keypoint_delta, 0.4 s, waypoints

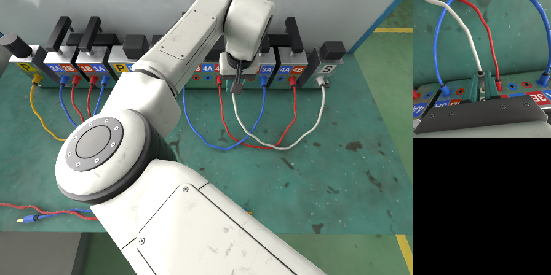R 82 438 360, 0 99 13, -100 0 -4, 15. Base. Head 0 67. Camera 542, 0 92 39, 100 0 0

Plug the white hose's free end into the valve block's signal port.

R503524516484500500515500503 B500500500 E499499
